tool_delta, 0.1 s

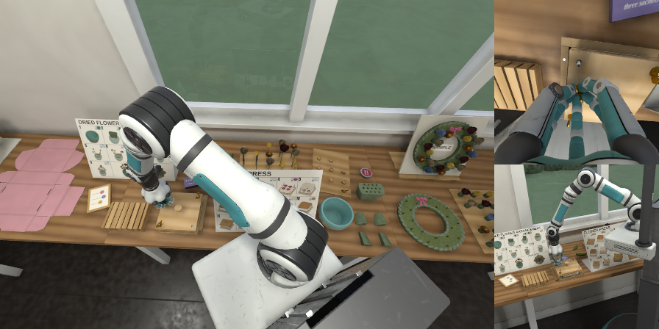R -354 854 402, 0 100 0, 65 0 -76, 7, tips 0 -10 147, 15 -5 146, 9 12 147, -5 8 149, -9 -3 149. Base. Camera 942, 0 82 58, 100 0 0

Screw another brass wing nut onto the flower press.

R507491478500501501493t500511493i486505492m491488491r509485488l516505488 B500500500
